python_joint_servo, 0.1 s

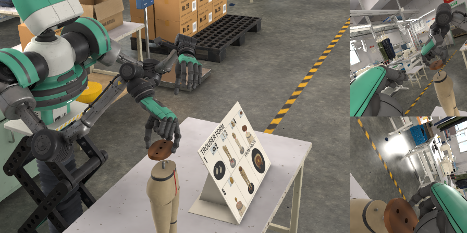R joints 60 20 -27 94 11 -105 2, 597 -229 423, 6 -42 -90, 99 12 1, 38, tips 16 10 124, 15 83 125, 6 45 63, -11 43 56, -22 41 51. L joints 43 37 -18 110 85 -62 -4, 505 72 462, 12 -62 -78, -61 57 -55, 96, tips 15 12 123, 21 -106 124, 4 -106 125, -13 -107 122, -28 -104 102. Torso joints 317. Base. Camera 1194 -1230 1103, -43 78 -45, 88 47 -3
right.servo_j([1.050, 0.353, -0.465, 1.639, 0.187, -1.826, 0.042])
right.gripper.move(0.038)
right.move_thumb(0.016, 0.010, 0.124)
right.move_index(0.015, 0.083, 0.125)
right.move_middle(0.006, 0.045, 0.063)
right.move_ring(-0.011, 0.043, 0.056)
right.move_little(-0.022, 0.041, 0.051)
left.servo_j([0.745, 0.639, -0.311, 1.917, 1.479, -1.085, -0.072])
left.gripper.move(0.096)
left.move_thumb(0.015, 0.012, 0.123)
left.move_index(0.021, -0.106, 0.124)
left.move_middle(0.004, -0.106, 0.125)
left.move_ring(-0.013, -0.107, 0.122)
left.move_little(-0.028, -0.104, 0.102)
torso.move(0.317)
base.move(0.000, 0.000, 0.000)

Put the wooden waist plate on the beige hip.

right.servo_j([1.038, 0.354, -0.468, 1.638, 0.183, -1.814, 0.046])
right.gripper.move(0.023)
right.move_thumb(0.017, 0.035, 0.121)
right.move_index(0.017, 0.060, 0.122)
right.move_middle(0.006, 0.044, 0.063)
right.move_ring(-0.011, 0.044, 0.055)
